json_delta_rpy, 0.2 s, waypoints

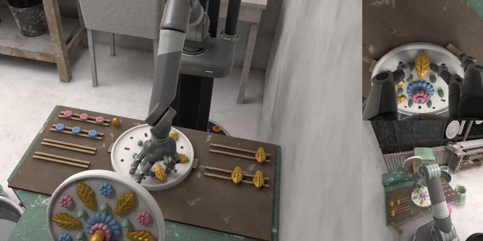R 620 -28 824, 0 0 -100, 46 -89 0, 37, tips 0 -32 176, 30 95 176, 0 28 178, -30 95 176. Camera 1484 138 1959, -70 -8 -70, -16 99 4

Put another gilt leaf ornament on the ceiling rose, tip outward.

{"arm": {"position": {"x": 0.0, "y": 0.0, "z": -1.1}, "rotation": {"roll": 0.0, "pitch": 0.0, "yaw": -0.5}, "grip": 0.23, "thumb": {"thumb_x": 0.0, "thumb_y": -0.5, "thumb_z": 0.0}, "index": {"index_x": 0.0, "index_y": -0.3, "index_z": 0.1}, "middle": {"middle_x": 0.0, "middle_y": 0.5, "middle_z": 0.0}, "ring": {"ring_x": 0.0, "ring_y": -0.1, "ring_z": 0.1}}}
